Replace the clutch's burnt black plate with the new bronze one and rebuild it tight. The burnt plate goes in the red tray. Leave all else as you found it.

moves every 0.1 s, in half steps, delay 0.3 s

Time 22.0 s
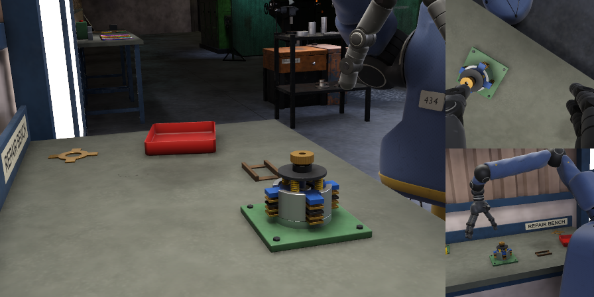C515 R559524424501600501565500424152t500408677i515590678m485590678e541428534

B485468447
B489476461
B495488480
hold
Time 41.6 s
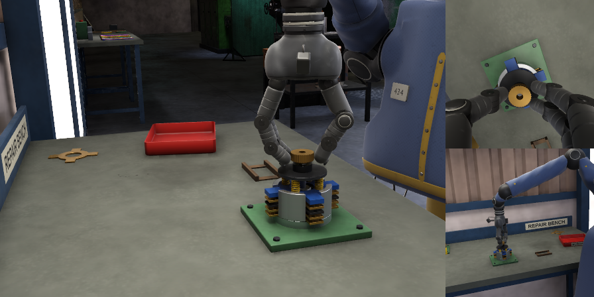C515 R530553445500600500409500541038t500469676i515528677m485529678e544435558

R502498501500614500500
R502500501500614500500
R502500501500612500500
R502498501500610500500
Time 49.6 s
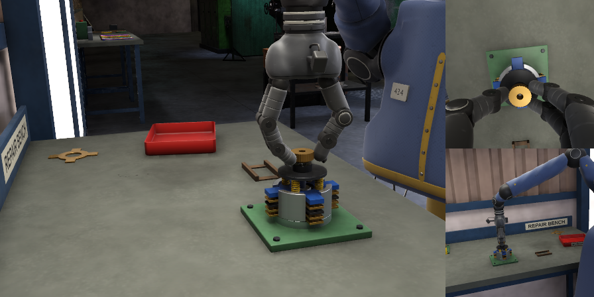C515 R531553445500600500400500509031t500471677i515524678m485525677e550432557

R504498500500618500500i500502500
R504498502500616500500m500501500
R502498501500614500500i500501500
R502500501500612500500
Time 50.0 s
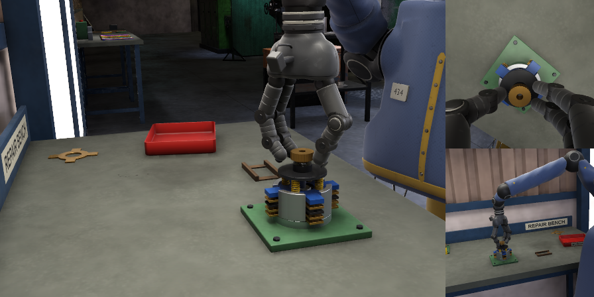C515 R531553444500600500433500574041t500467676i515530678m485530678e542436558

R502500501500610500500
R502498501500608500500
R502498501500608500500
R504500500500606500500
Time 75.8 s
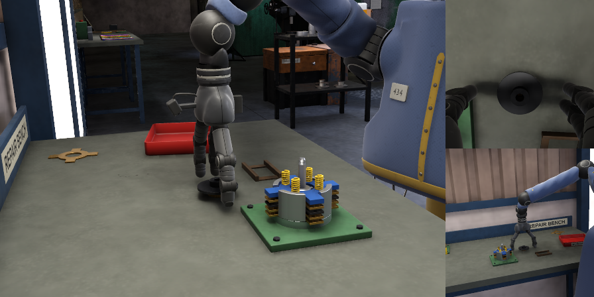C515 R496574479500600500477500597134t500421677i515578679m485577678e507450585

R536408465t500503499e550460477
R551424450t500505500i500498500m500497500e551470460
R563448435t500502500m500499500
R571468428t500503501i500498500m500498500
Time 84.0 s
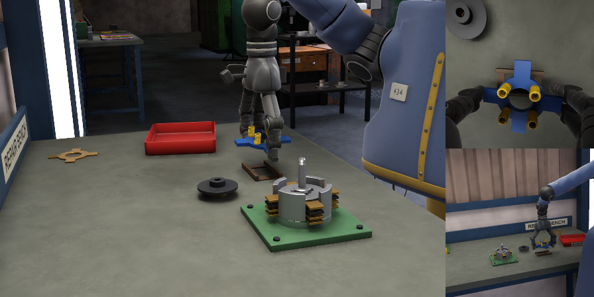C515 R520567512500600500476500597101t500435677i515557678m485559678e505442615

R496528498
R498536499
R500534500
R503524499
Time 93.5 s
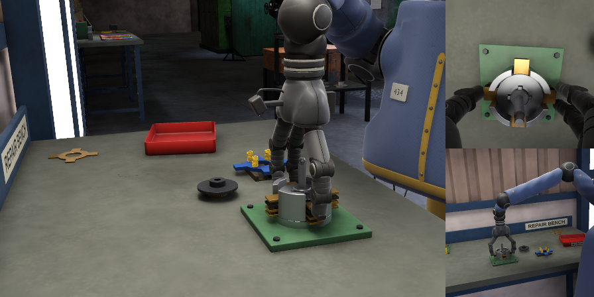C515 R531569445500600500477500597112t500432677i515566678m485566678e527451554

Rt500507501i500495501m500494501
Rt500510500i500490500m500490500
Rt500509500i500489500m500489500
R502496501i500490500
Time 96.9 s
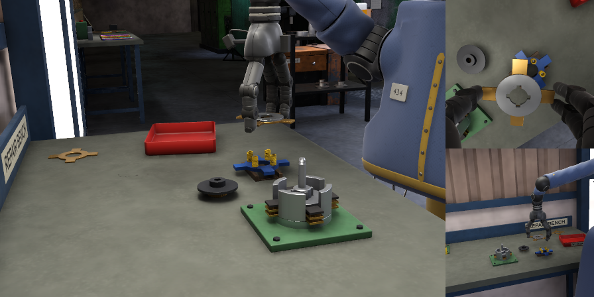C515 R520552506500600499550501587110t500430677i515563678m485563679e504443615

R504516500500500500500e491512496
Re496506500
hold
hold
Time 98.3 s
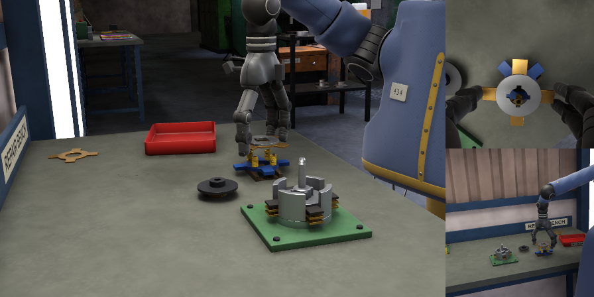C515 R519565513500600500556501583110t500430677i515563678m485563679e497450617

R503514499
R503510499
R503504499
hold
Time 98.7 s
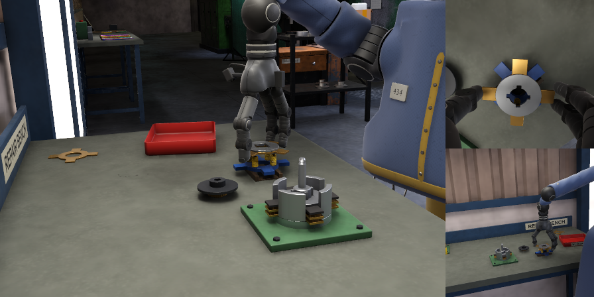C515 R519569513500600500556501583110t500430677i515563678m485563679e496452617

hold
R502498501t500508501i500494501m500494500
R502496501t500503500i500498500m500498500
Rt500499500i500501500m500501500
R503492499t500498500i500502500m500502500
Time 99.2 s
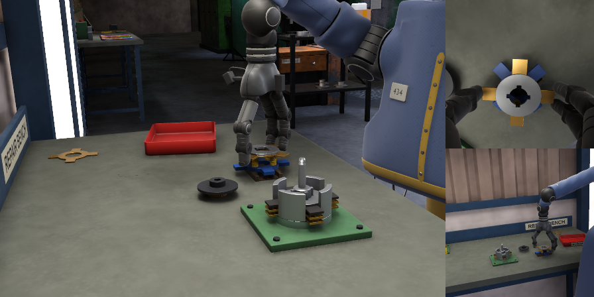C515 R519570513500600500556501583111t500430677i515563678m485563679e495453617

R503482499t500497500i500503500m500503500
R503470497t500496500i500504500m500504500
R505448493500498500500t500494500i500510500m500509500e519474506
R504430484500494500500t500496500e530464501
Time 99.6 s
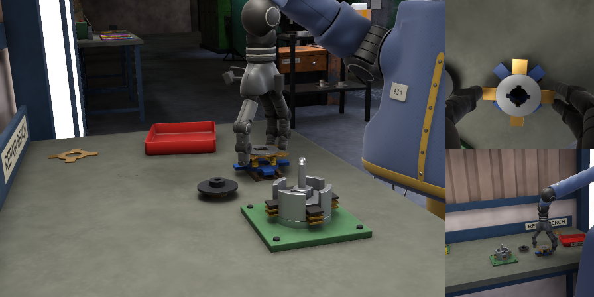C515 R519569513500600500556501583115t500428677i515565678m485565678e496452617

R510420459500486500500e537460478
R515426433502478501500e540462450
R518442410502470501500t500501500e543468422
R518460399502466501500e543478412
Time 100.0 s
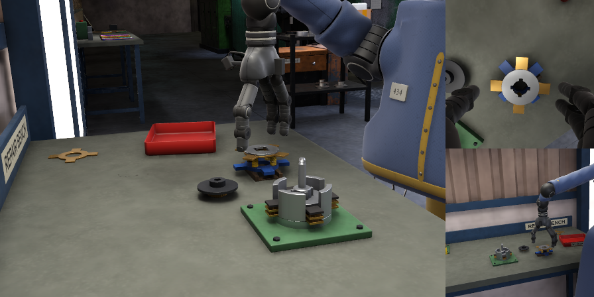C515 R519560512500600499554501584128t500423677i515573678m485573679e500447618

R520476394500464500500e541486405
R521484392499464502500
R521492392499462502500
R521498392497462501500
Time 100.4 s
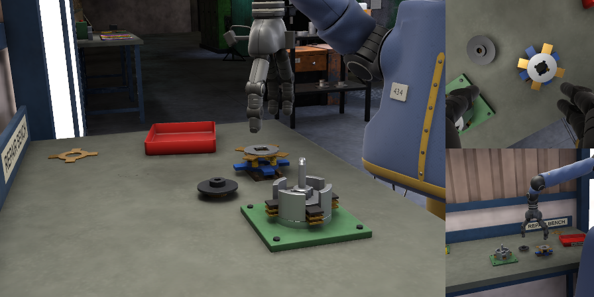C515 R523547492500600501533499594129t500424677i515575678m485574678e512439598

R520502389497462501500
R519502391497464501500e555508402
R521506396499466502500
R519510406499468502500
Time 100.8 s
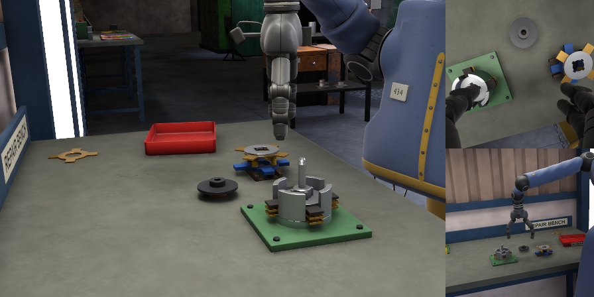C515 R527546469500600500506500600129t500424677i515575678m485574678e521439577

R514518430497476501500
R507528457497484501500
R503548482
R502566496
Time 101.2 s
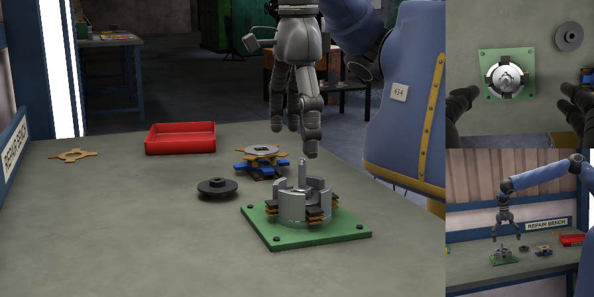C515 R530548451500600501484499599129t500424677i515575678m485574678e532441562

R502578501498500499500
R502576501
R502558501
R502536501
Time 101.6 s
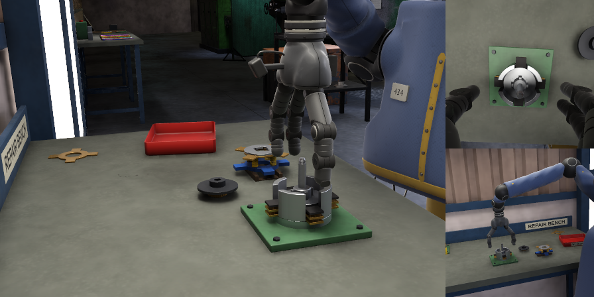C515 R531560445500600500477500597129t500424677i515575678m485574678e529448555

R504516502
hold
hold
hold
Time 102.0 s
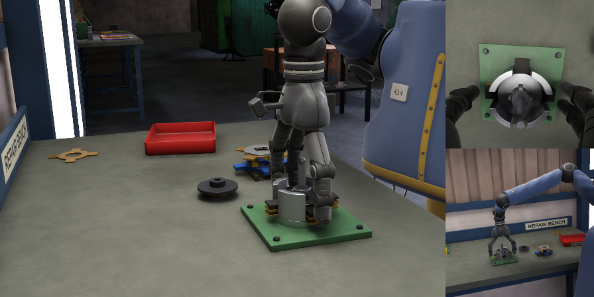C515 R531571444500600500477500597129t500424677i515575678m485574678e525453554

hold
hold
R501498503
hold
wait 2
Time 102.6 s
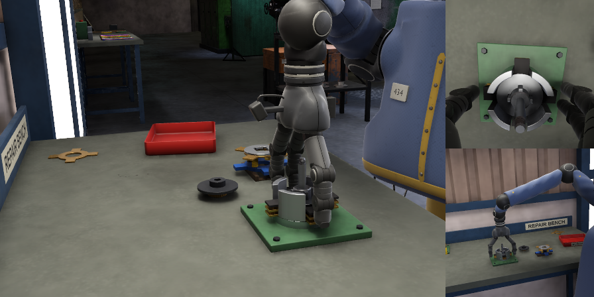C515 R531571445500600500477500597129t500424677i515575678m485574678e525453554

R500496500
hold
hold
hold
Rt500509500i500492500m500493500
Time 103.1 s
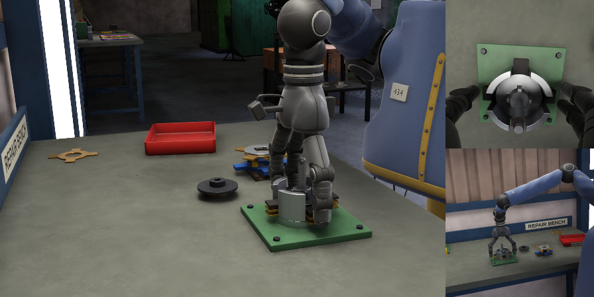C515 R530571445500600500477500597129t500424677i515575678m485574678e525453554

Rt500512500i500488500m500489500
Rt500511500i500488500m500489500
Rt500499500i500488500m500489500
Rt500496500i500499500m500499500
Rt500502501i500499500m500499500
Rt500508502i500498501m500498501
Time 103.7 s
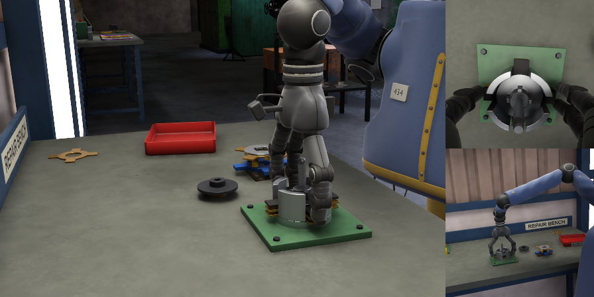C515 R530571445500600500477500597112t500432676i515566678m485566678e525453554

Ri500494501m500495501
Rt500510500i500490500m500490500
hold
R502496501
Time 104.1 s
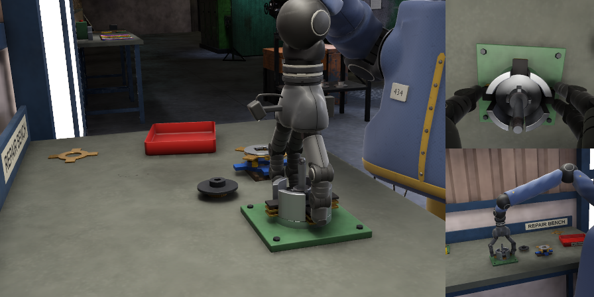C515 R530571445500600500477500597113t500430677i515565678m485565678e525453554

R502492501
R503488499
R504484500
R504484500
R502484501
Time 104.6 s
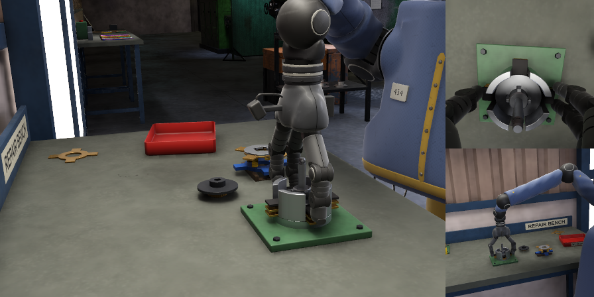C515 R530570445500600500477500597110t500430677i515563678m485564678e525453554

hold
R503492499
R503496499
hold
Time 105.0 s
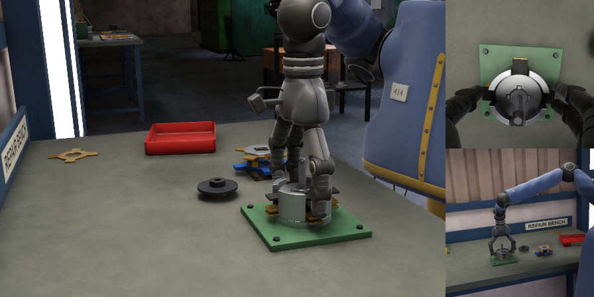C515 R530568445500600500477500597110t500430677i515563678m485564678e526452555

hold
R502486501
R502472501
R503460499
R504450500
R504436502
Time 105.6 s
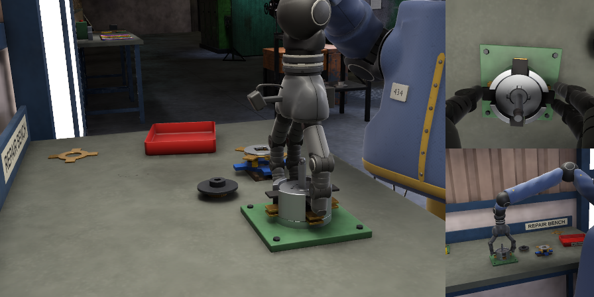C515 R530566445500600500477500597110t500430677i515563678m485564678e527450555

R501428503
R499440508
R495456517
R485474541e492480536
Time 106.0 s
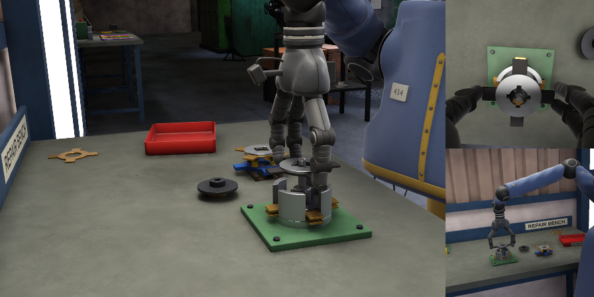C515 R530554445500600500477500597110t500430676i515563678m485564678e531445557

R473480565500504500500e475480557
R466486588e460482577
R461488601500504500500e454484587
R459492604500504500500e455486589
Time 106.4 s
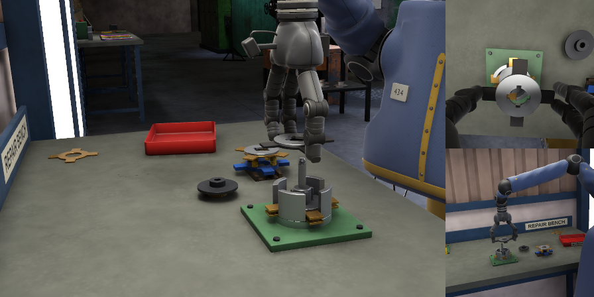C515 R528548451500600500477500597110t500430676i515563678m485563678e531441562

R460492603503506499500
R458494602503506499500
R461494601502506501500
R460494602502504501500
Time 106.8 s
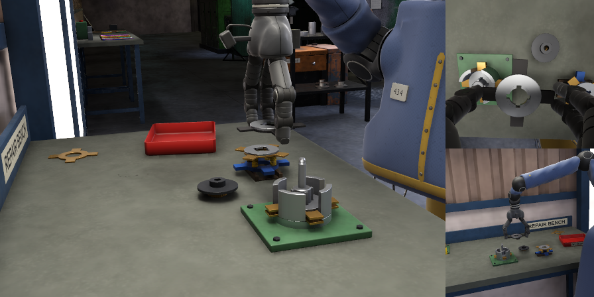C515 R519547471500600499481501598110t500430676i515563678m485563678e522437581

R460494602502504501500e475496591
R459496600503506499500e480498591
R461496601503506499500e482500590
R461498601502504501500e484502591
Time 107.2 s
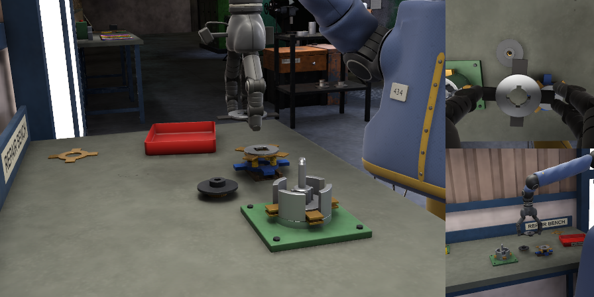C515 R509546496499600499485501599110t500430676i515563678m485563678e513435607

R461496601502504501500e488504592
R461498601502506501500e491506591
R458500602e492510592
R459502600502504501500e492512592
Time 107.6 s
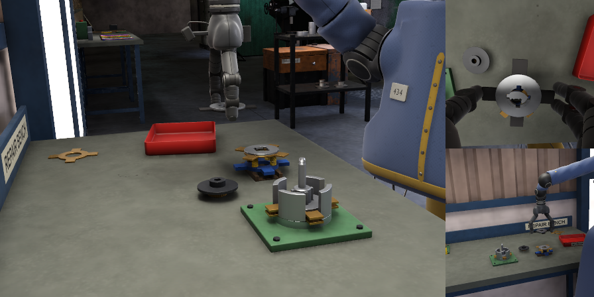C515 R500546517500600499488501599110t500430676i515563678m485563678e510435627

R461502601503506499500e496514589
R461506601503506499500e498516588
R461510601502504501500e500520589
R460514598502504501500e499524586
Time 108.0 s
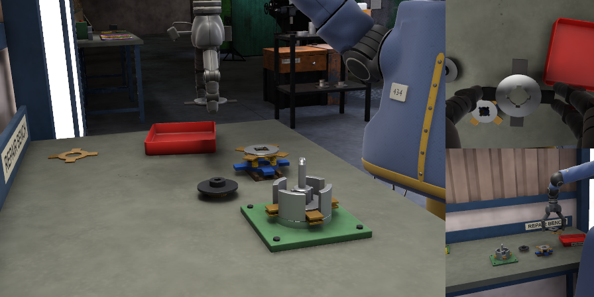C515 R490547539500600499492501600110t500430676i515563678m485563678e509438647

R462520599502506501500e499528582
R463528595502506501500e496532578
R465540590502504501500e492538572
R474554569e487540553
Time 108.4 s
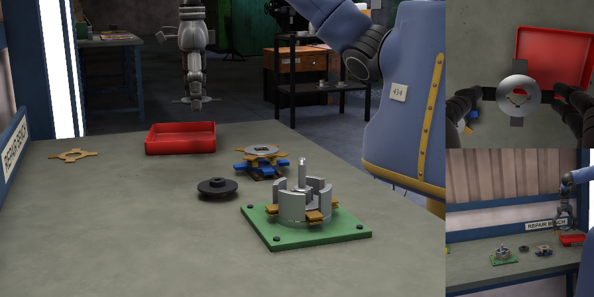C515 R483550557500600499495501600110t500430676i515563678m485563678e509441662

R482560544502502501500e482538534
R492548518e481528514
R500532504e484520502
R504514500e491510501
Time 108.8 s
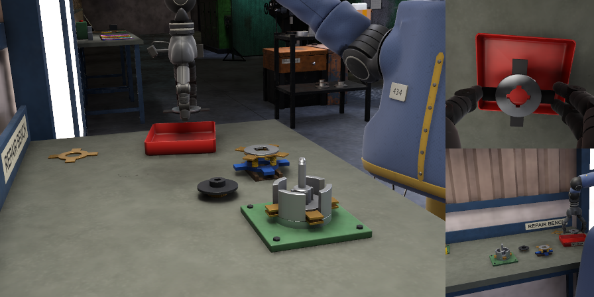C515 R475561574500600499498501600110t500430676i515563678m485563678e507449677

hold
hold
hold
hold
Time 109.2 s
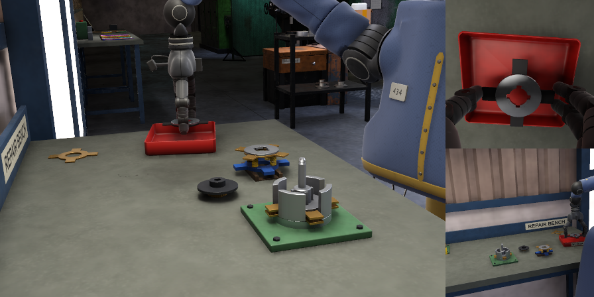C515 R475568576500600500498500600110t500430676i515563678m485563678e505453678

hold
R503494497
hold
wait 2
R496502494
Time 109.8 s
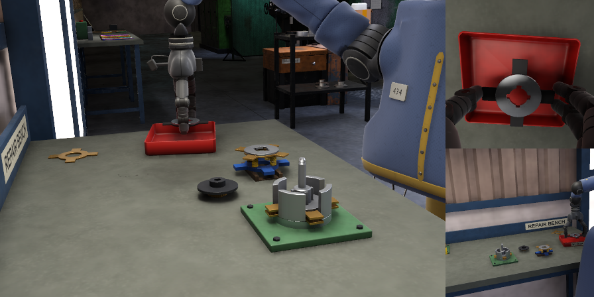C515 R475567576500600500498500600110t500430676i515563678m485563678e505452678

R489512489500502500500
R491528490e474534496
R498540495e465554507
R502538501e470548509
R504522502499500502500e482526506
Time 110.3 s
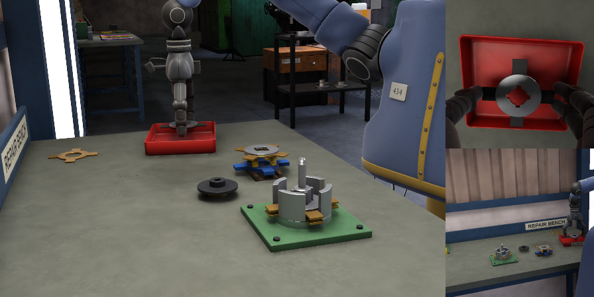C515 R473571574500600500499500600110t500430676i515563678m485563678e502455676

R505508498e492510503
R505500498
hold
hold
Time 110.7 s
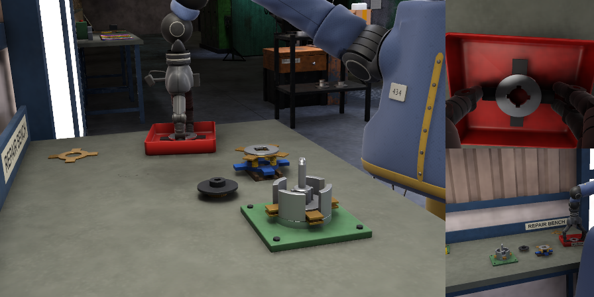C515 R473577574500600500499500600111t500430676i515563678m485564678e498461677

Rt500507501i500494501m500494501
Rt500502500i500498500m500498500
Rt500499500i500501500m500501500
Rt500498500i500502500m500502500
Rt500497500i500504500m500504500
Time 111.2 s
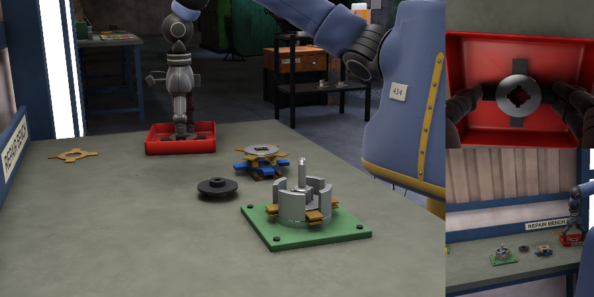C515 R473577574500600500499500600111t500430676i515563678m485564678e498461677

Rt500498500m500504500
Rm500504500
hold
Rm500502500
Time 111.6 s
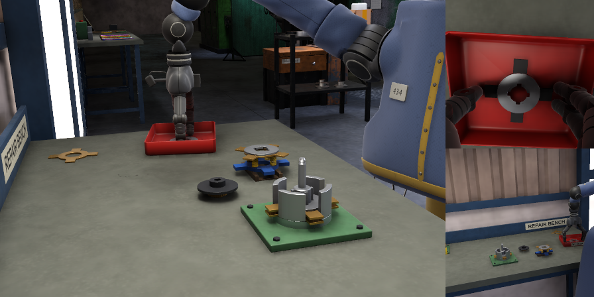C515 R473577574500600500499500600115t500428676i515565678m485565678e498461677

hold
hold
hold
hold
Rm500501500
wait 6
R502484501t500511500i500491500m500492500
R502470501t500514500i500488500m500488500
R501456498t500512500i500488500m500488500
R494450498500504500500t500507500i500488500m500488500
R469458492500512500500t500504500i500488497m500488500e506486490
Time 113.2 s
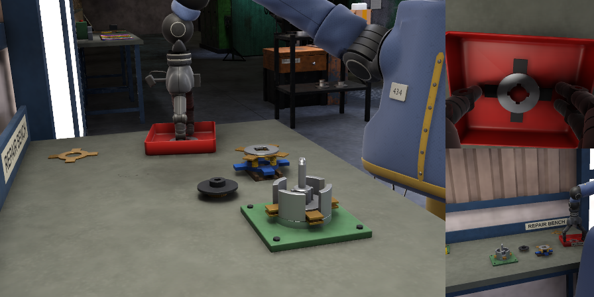C515 R473576574500600500499500600115t500429676i515565678m485568678e498461677

R441472486500518500500t500505500i500488492m500488495
R415484480500526500500t500507500i500487486m500488490
R401488479502532501500t500509500i500488485m500487483
R394492478502534501500t500512493i500489490m500488487e476506443
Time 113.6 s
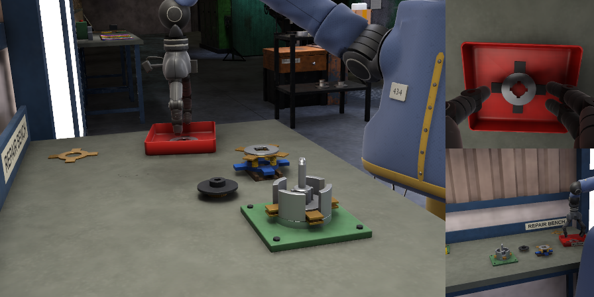C515 R470567574500600499503501600087t500442676i515549677m485552678e501457677

R393494476501536503500t500512488i500490495m500489492e476508438
R391496477499536502500t500512484i500494499m500490498e472514437
R391500477499534502500t500511488i500495500m500494499
R391504477500534504500t500509493i500497500m500496500
